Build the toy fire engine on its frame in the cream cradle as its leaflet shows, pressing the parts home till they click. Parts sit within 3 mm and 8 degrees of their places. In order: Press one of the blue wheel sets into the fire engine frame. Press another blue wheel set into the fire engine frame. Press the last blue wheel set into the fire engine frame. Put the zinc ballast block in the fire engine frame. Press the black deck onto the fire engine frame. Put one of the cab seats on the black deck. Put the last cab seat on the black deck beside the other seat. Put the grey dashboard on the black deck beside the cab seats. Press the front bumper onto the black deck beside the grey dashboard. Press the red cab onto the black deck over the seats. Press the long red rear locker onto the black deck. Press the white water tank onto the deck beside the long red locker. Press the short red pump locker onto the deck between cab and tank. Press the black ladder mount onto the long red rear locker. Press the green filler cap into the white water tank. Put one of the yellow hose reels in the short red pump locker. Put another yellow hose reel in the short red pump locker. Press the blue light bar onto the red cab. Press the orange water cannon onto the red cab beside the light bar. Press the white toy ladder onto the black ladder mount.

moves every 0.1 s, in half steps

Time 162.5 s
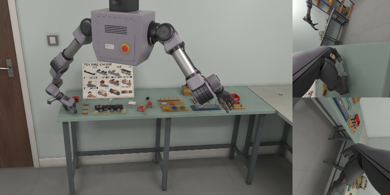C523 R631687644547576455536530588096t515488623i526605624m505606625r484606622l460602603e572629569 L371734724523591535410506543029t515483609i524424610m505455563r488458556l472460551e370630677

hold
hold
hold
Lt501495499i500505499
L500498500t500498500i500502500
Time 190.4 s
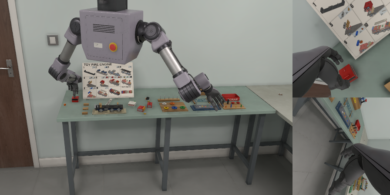C523 R616687649547576455536530588096t515488623i526605624m505606625r484606622l460602603e557629575 L365719777500600500505500400060t515490624i524416625m505415625r489460566l473462560e366640677

L499514498
L499528496500498500500
L499534496
L499528498
L498514501
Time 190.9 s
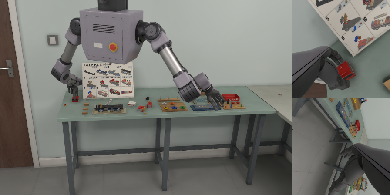C523 R616687649547576455536530588096t515488623i526605624m505606625r484606622l460602603e557629575 L365726776500600500506500400060t515490624i524416625m505415625r489460566l473462560e370642679

L500504500
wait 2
Lt500496500i500504500m500503500
L501500502t500495500i500505500m500505500
Lt500495500i500505500m500505500
L502500499t500496500i500505500m500505500
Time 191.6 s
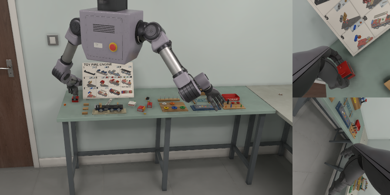C523 R616687649547576455536530588096t515488623i526605624m505606625r484606622l460602603e557629575 L365726776500600500506500400051t515486624i523420625m505419625r489460566l473462560e370642679

Lt500496500i500505500m500505500
Lt500496500i500505500m500505500
Lt500496500i500505500m500505500
Lt500501500i500501500m500505500
Lt500497500i500501500m500501500l500500499
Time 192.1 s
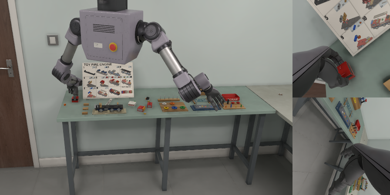C523 R616687649547576455536530588096t515488623i526605624m505606625r484606622l460602603e557629575 L365726776500600500506500400044t515484625i523426625m505426626r489460566l473462560e370642679

Lt501491499i500503499m500502499r500500498l500500498
Lt501485498i500506499m500504499r500500497l500500497
Lm500505498r500500497
Lt501486498i499508499m500507498r500500497l500500498
Lt501487498r500500497l500500498
Lr500500497l500500498
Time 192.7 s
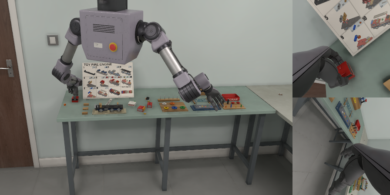C523 R616687649547576455536530588096t515488623i526605624m505606625r484606622l460602603e557629575 L365726776500600500506500400041t515482624i523426625m505425625r489460562l473462556e370642679

Lr500500497l500500498
hold
Lr500499497l500499498
L500494500
L500484500
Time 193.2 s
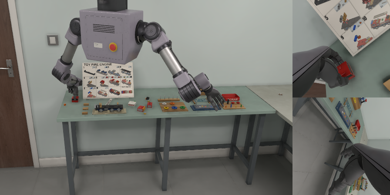C523 R616687649547576455536530588096t515488623i526605624m505606625r484606622l460602603e557629575 L366726776500600500506500400041t515482624i523426625m505426625r488459558l473461553e370642679

L505470494500506500500r500499499l500499498
L516454485502514499500
L540450466500530500500
L566456441500552500500r500499499l500499499
L584468424499568498500
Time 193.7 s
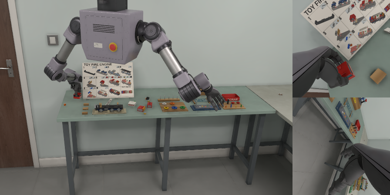C523 R616687649547576455536530588096t515488623i526605624m505606625r484606622l460602603e557629575 L374715769499600501484501401041t515482624i523426625m505426625r488458556l472460551e360638669

L592476415499574498500
L596480414499576498500
L598480414498576499500
L598480414498578499500
L596480414498578499500
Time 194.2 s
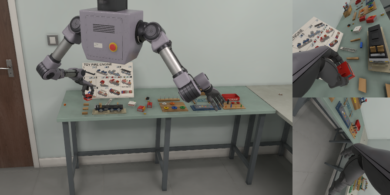C523 R616687649547576455536530588096t515488623i526605624m505606625r484606622l460602603e557629575 L399709746499600501425500434041t515482624i523426625m505426625r488457556l472459551e354633659

L593482417497574497500
L591484420497572497500
L572492438499556498500
L544500465499534498500
L522506483498518499500
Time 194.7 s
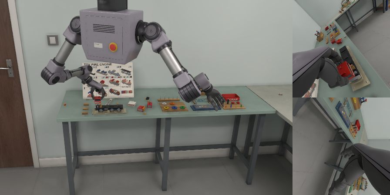C523 R616687649547576455536530588096t515488623i526605624m505606625r484606622l460602603e557629575 L418706728500600501402500482041t515482624i523426625m505426625r488457556l472459551e362640654

L512506490498510499500
L509504493
L505502496500504500500
hold
L502500499
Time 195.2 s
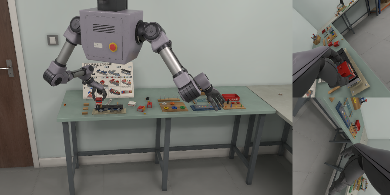C523 R616687649547576455536530588096t515488623i526605624m505606625r484606622l460602603e557629575 L420707727500600500401500488041t515482624i523426625m505426625r488457556l472459551e365641654

hold
hold
hold
hold
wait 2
L500512500
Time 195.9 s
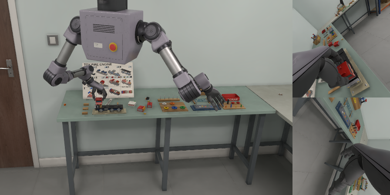C523 R616687649547576455536530588096t515488623i526605624m505606625r484606622l460602603e557629575 L420707727500600500401500488041t515482624i523426625m505426625r488457556l472459551e365641654

L501524498
L501530498
L500528500
L500522500
L500516500
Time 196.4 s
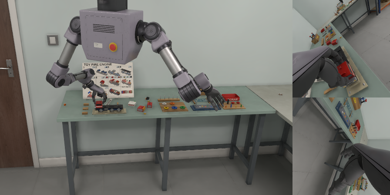C523 R616687649547576455536530588096t515488623i526605624m505606625r484606622l460602603e557629575 L421714726500600500401500488041t515482624i523426625m505426625r488457556l472459551e369644654

hold
hold
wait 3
L500506500t502474493i499513497m500511497r500500501l500501501
L500510500t504459485i498521494m500519493
L499516498t505453480i498525493m500523492
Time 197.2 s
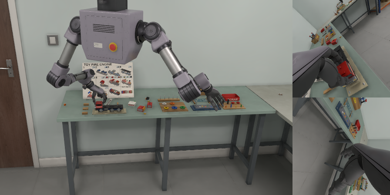C523 R615687649547576455536530588096t515488623i526605624m505606625r484606622l460602603e557629575 L420715727500600501401500488039t515481624i523427625m505426625r488457557l472460552e370644654

L499520498t505453480m500523492
L498526499m500524491r500500499l500499499
L497528497
L499528496t505453480i498525493
hold
hold
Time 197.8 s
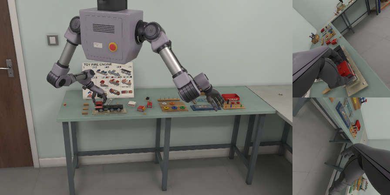C523 R615687650547576455536530588096t515488623i526605624m505606625r484606622l460602603e556630575 L420716727501600501401501488039t515481624i523427625m505427624r488457556l472459551e370644654

L499512496t505455482i498523494m500521493
L501498496t504461487i498519495m500518495
L501496498t503466489i499517496m500516495
L500494500t503469491i499516496m500515495
Lt503471492i499514497m500513496
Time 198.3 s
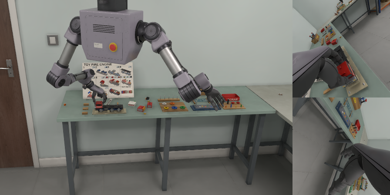C523 R616687649547576455536530588096t515488623i526605624m505606625r484606622l460602603e557629575 L421714727500600500401500488040t515481624i523427625m505427625r488457556l472459551e370644654

Lt503473493
Lt502474494i499513498m500512497
Lt502475494
Li499512497
Lt502476494i499512497m500512496
Lm500511496
Lt502477495
Lt501482497i499509499m500508498
L500502500t500494499i500503499m500503499
L500506500t500500499i500499500m500499500
Lt500501500
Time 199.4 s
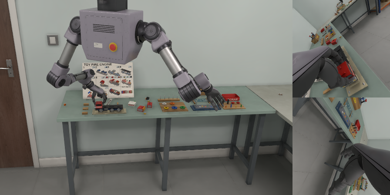C523 R616687649547576455536530588096t515488623i526605624m505606625r484606622l460602603e557629575 L421715727500600500401500488043t515484624i523426625m505426625r488457556l472459551e370644654

Li500499500m500499500
Li500499500m500499500
Lt500502500i500497500m500497500
Lt500505500i501494500m500494500r500501503l500501502
Lt500506500r500502506l501502505
Lt500503500r500503507l501503505
L500498500t500499500r500501506l500502506
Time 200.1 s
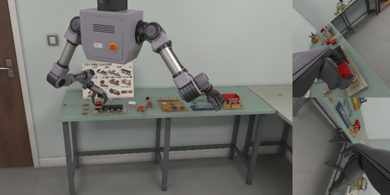C523 R616687649547576455536530588096t515488623i526605624m505606625r484606622l460602603e557629575 L421715727500600500401500488055t515489624i524419625m505419625r489460562l473462556e370644654

L499484502500498500500t500502500i500496500m500496500r500500504
L495470510500492500500t500504500i501494500m500495500r500500503l500500503
L484466532500474500500
L472468556500454500500
L466474570500444500500m500499500
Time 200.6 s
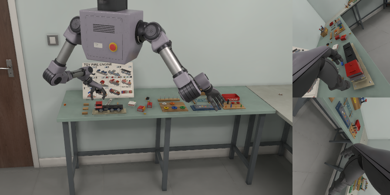C523 R616687649547576455536530588096t515488623i526605624m505606625r484606622l460602603e557629575 L416708735500600500406500465064t515493624i524414625m505414625r489460566l473462559e364641655

L466482570500444500500
L470490556500454500500
L480494539502468501500
L491496519502484501500
L498500507
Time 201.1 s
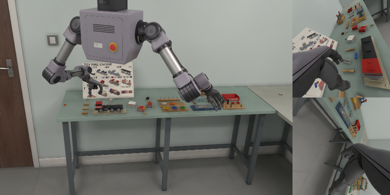C523 R616687649547576455536530588096t515488623i526605624m505606625r484606622l460602603e557629575 L411705746500600500421500438064t514493624i524414625m505414625r489460566l473462559e362640659

hold
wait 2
B501496502
B504490505
B507483509
B510476513
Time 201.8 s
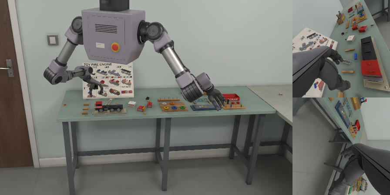C523 R619687651547576456534530589096t515488623i526605624m505606625r484606622l460602603e561629576 L413705745500600500422500437064t514493624i524414625m505414625r489460566l473462559e366640657

B513469517
B515462521
B518456524
B520452526
B522447529
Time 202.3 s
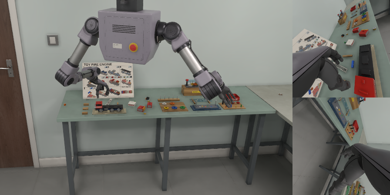C523 R639687664551576460527530591096t515488623i526605624m505606625r484606622l460602603e588630585 L427705741500600500427500431064t514493624i524414625m505414625r489460566l473462559e387640650

B524444532
B526439534
B527436536
B527435536
B528434537
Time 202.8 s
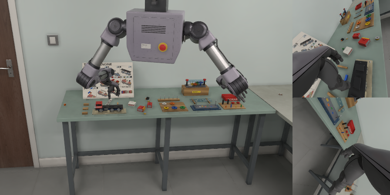C523 R669687688556576466516530594096t515488623i526605624m505606625r484606622l460602603e627630603 L448705737500600500437500423064t514493624i524414625m505414625r489460566l473462559e420640642

B529433537
B529433537
B528434537
B527436536
B527437535
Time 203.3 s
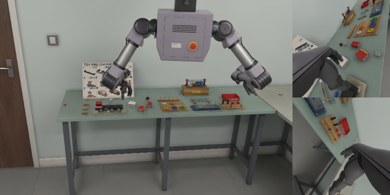C523 R697687718560576474503530595096t515488623i526605624m505606625r484606622l460602603e668630627 L472705736500600500448500415064t514493624i524414625m505414625r489460566l473462559e457640638

B526440533
B523445531
B521450528
B519455525
B517459522
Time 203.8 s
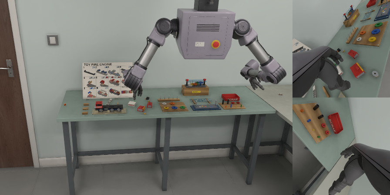C523 R718687745562576481492530595096t515488623i526605624m505606625r484606622l460602603e698630652 L491705738500600500458500409064t514493624i524414625m505414625r489460566l473462559e487640638

B514465520
B511472516
B508479512
B506486508
B503493504
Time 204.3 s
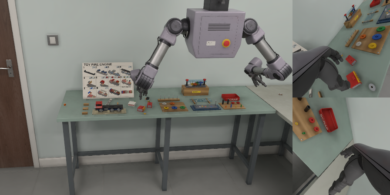C523 R726687759563576485487530594096t515488623i526605624m505606625r484606622l460602603e712629665 L501705740500600500463500407064t514493624i524414625m505414625r489460566l473462559e502640640

hold
hold
hold
hold
hold
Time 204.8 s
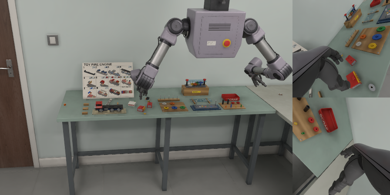C523 R726687759563576485486530594096t515488623i526605624m505606625r484606622l460602603e712629665 L501705740500600500463500407064t514493624i524414625m505414625r489460566l473462559e503640640

hold
L498516499
L495532497
L493552496
L491564496
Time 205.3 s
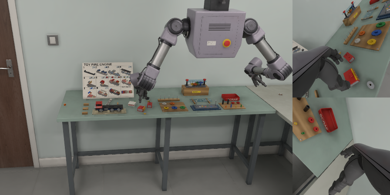C523 R726687759563576485486530594096t515488623i526605624m505606625r484606622l460602603e712629665 L499712739500600500463500407064t514493624i524414625m505414625r489460566l473462559e505642641

L493554498
L498538499
L499520498
L500510500
L498504501
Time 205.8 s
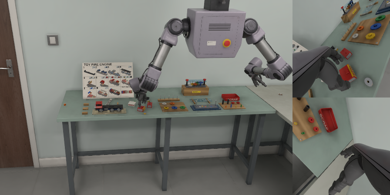C523 R726687759563576485486530594096t515488623i526605624m505606625r484606622l460602603e712629665 L499721739500600500463500407064t514493624i524414625m505414625r489460566l473462559e508644644

hold
hold
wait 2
L499516498
L498530499498498499500
L498534501
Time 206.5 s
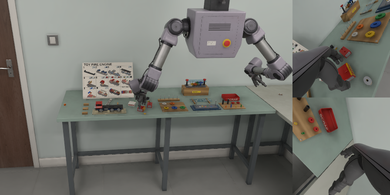C523 R726687759563576485486530594096t515488623i526605624m505606625r484606622l460602603e712629665 L498725739500600499463500407064t514493624i524414625m505414625r489460566l473462559e509645646

L499528502
L500516500
L502506499
hold
hold
L498500501t501498500i500502500m500502500
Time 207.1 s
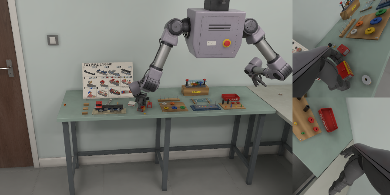C523 R726687759563576485486530594096t515488623i526605624m505606625r484606622l460602603e712629665 L498728739500600499464499407064t515493624i524414625m505414625r489460566l473462559e511646648

Lt501495500i500505500m500505500
L498500501t500495500
Lt500495500i500505500m500505500
Lt500495500i500505500m500505500
Li500505500m500505500
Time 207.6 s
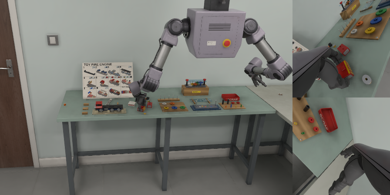C523 R726687759563576485486530594096t515488623i526605624m505606625r484606622l460602603e712629665 L498728739500600499464499407050t515486624i523421625m505421625r489460566l473462559e511646648

Lt500496500i500505500m500505500
L500498500t500501500i500505500m500505500
L500490500t500499500i500501500m500501500
L500476500t500494500i500501500m500501500
L494456500500498500500t501487499i500502500m500502499r500500497l500500498
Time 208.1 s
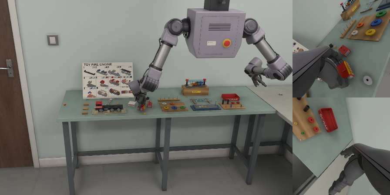C523 R726687759563576485486530594096t515488623i526605624m505606625r484606622l460602603e712629665 L498725739500600499464499407047t515486625i523423625m505423626r489460566l473462559e510645647

L482440497500494500500t501485498i500505499m500505498
L447438490500482500500t501487498i500506499m500506498r500500497l500500497
L412446484500470500500t501487498i499509499m500509498r500500497
L386466481500462500500l500500498
L377486479502460499500i499508499r500500497l500500498
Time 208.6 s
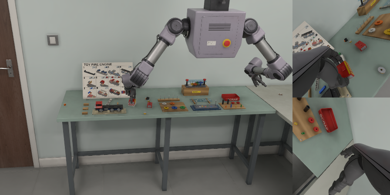C523 R726687759563576485486530594096t515488623i526605624m505606625r484606622l460602603e712629665 L478712735501600499487499401045t515484624i523424626m505424625r489460561l473462556e494634640

L384498479502460501500m500507499r500499497l500500498
L394502480501464502500
L428508487501474502500r500499498l500499498
L459510493501486502500
L482512497498494501500m500507498r500499498l500499498
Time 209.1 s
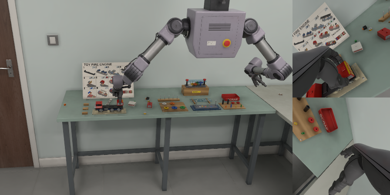C523 R726687759563576485486530594096t515488623i526605624m505606625r484606622l460602603e712629665 L458713732501600500510500401045t515484624i523424626m505424626r488459557l473462553e486628640

L489508497498496501500
L493504498
L498502499501498502500r500499499l500499499
L498502501
hold
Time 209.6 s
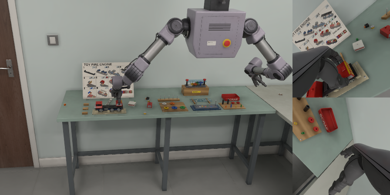C523 R726687759563576485486530594096t515488623i526605624m505606625r484606622l460602603e712629665 L456714731500600500512500401045t515485624i523424625m505424625r488457556l472460551e486628641

hold
hold
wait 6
L499500502499502498500
L497502505
L497506503500502500500
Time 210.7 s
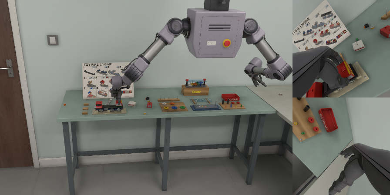C523 R726687759563576485486530594096t515488623i526605624m505606625r484606622l460602603e712629665 L456714732501600500511499401045t515485624i523424625m505424625r488457556l472460551e486628642

L500510500
L500512500
L501512502
hold
hold
hold
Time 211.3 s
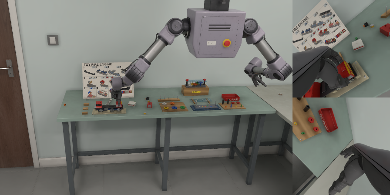C523 R726687759563576485486530594096t515488623i526605624m505606625r484606622l460602603e712629665 L456717732500600500511500401045t515485624i523425625m505425625r488457556l472460551e487630643

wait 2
L499506498t502473495i499512498m500512497r500500501l500500501
L499510498t503458486i498520495m500520493r500500502
L501516498t505451481i498524493m500523491r500500501
L503520497t505450480i498525493m500524491l500500499
L503526495t505451480r500500499
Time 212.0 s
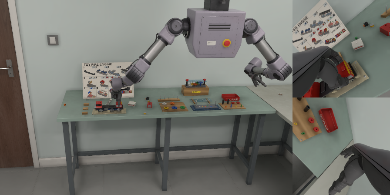C523 R726687759563576485486530594096t515488623i526605624m505606625r484606622l460602603e712629665 L456718732500600500511500401043t515484624i523426625m505426624r488457557l472460552e488631644

L503528495l500499499
L502528493
hold
hold
L502512493t504456486i498520495m500519494
L501498496t503461489i499517496m500516495
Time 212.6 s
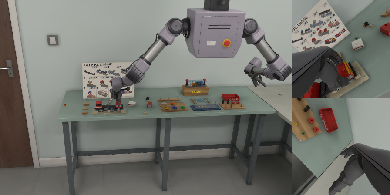C523 R726687759563576485486530594096t515488623i526605624m505606625r484606622l460602603e712630665 L456718732500600500511500401043t515485624i523426625m505427624r488457556l472460551e488631644

L501496498t503465491i499516497m500515496
L499494498t503469492i499515497m500514496
L500494500t503471493i499514497m500514496
Lt502473494i499514497m500514496
L500498500i499513497m500513496
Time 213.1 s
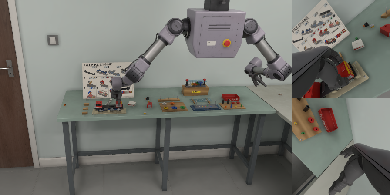C523 R726687759563576485486530594096t515488623i526605624m505606625r484606622l460602603e712629665 L456717732500600500511500401044t515485624i523425625m505425625r488457556l472460551e487630643

Lt502474495
Li499512498m500512497
Lt502475495
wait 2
L500502500t501488498i499506499m500506498
L500506500t500501500i500501500m500501500
Li500499500m500499500
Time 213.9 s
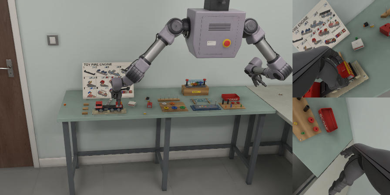C523 R726687759563576485486530594096t515488623i526605624m505606625r484606622l460602603e712629665 L456717732500600500511500401047t515486624i523425625m505425625r488457556l472460551e488630643

hold
Lt500499500i500499500m500499500
Lt500501500i500499500m500499500
Lt500504500i500495500m500495500
Lt500506500i501492500m500492500r500502505l500502504
L500500500t500499500i500498500m500498500r500501505l500501504
L501488502t501500500i500498500m500498500r500501505l500501504
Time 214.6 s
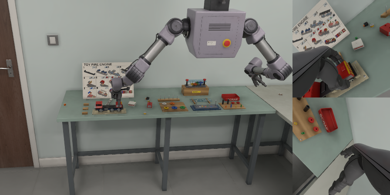C523 R726687759563576485486530594096t515488623i526605624m505606625r484606622l460602603e712629665 L456717732500600500511500401059t515491624i524417626m505417626r488459560l473461554e488630643

L503474503500502500500t500502500i500496500m500496500r500501505l500501504
L514464519500508500500r500501505l500501504
L532462541500514500500t500503500l500501504
L553470568500520500500i500499500
L567486583500526500500
